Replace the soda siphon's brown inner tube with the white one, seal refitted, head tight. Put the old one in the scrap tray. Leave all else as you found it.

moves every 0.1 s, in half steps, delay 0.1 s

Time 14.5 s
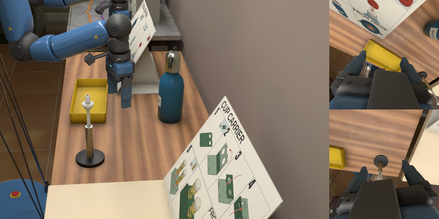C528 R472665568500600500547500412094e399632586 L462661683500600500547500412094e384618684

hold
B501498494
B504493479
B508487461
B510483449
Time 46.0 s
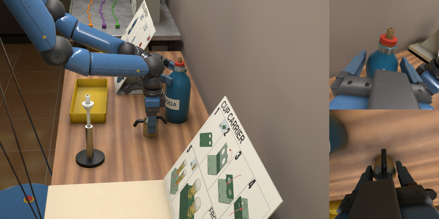C528 R497708608500600500509500400064e421635586 L518675641584518450449500414094e395633676

R508406500501496496500 L452444525503502503460
R517406497503492492500 L466438520504500507460
R525406497504490487500 L480446511504500510500
R531402497506488483500 L491460506506500509460
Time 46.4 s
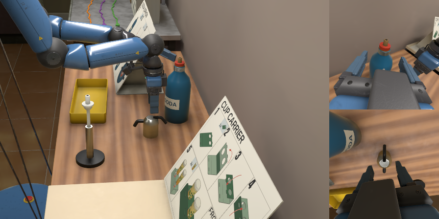C528 R500687608507600502514502401047e419635585 L510662646583524450448500414072e382638678

R534402503506486483500 L500478503503500506460
R532402513504486484500 L501492501501500501472
R528406534503486486500 L500498500500500500500
R521418555501484490500
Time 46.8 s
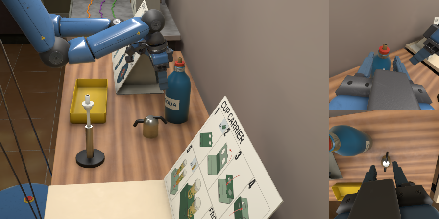C528 R507666611518598507524503403046e423634586 L510660646583527450449500414039e381638678

R519434574500484492500
R525450585500484494500
R538472586499486496500
R550492582499486496500
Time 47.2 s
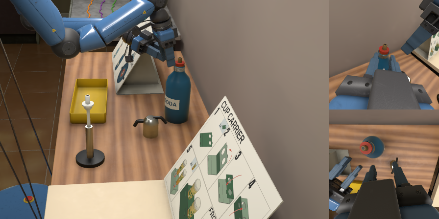C528 R513655629522597509536501407046e431627595 L510660646583526450449500414030e381638678

R545500565500488497500
R532502544501492496500
R517502523
R504500507501498499500
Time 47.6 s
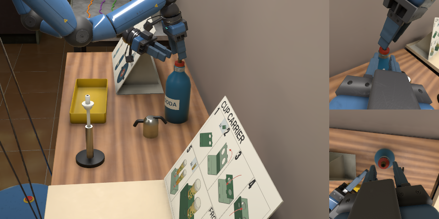C528 R520655639523597510542500409046e437622600 L510660646583526450449499414030e381638678

R500498500
R499500499500500500500
hold
R500508500
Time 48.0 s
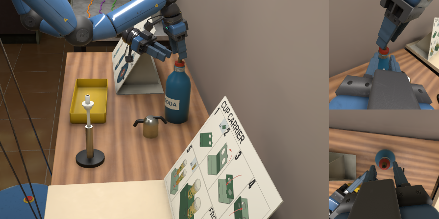C528 R520655639524597511542500409046e437622600 L510660646583526450449500414030e381638678

R500518500
R500526500
R500528500
R499524499
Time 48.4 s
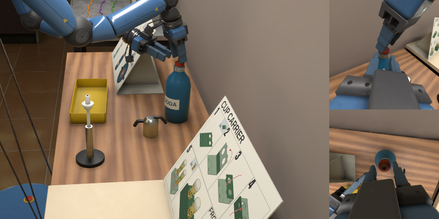C528 R521660639523597511542500409046e437623600 L510660646583526450449500414030e381638678

R500520500 L500500500
R500512500
hold
R500500500
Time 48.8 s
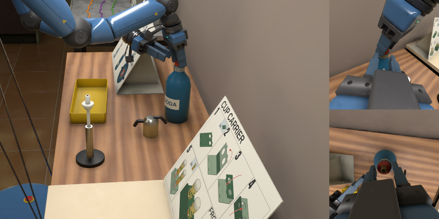C528 R521663639523597511542500409046e436623600 L510660646583526450449500414030e382638678

R499500499500500500483
hold
hold
hold
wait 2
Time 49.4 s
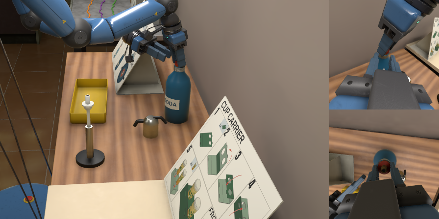C528 R521663639523597511542500409032e436623600 L510660646583526450449500414030e382638678

hold
R500500500500500500495
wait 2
R500488500
R500472500
R500452500
R499438501
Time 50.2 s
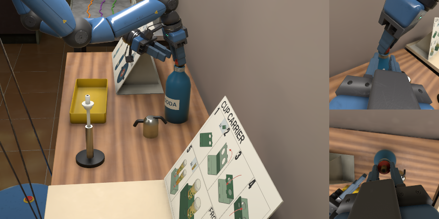C528 R521659639523597511542500409032e437622600 L510660646583526450449500414030e382638678

R499442501
R500456500
R500476500
hold
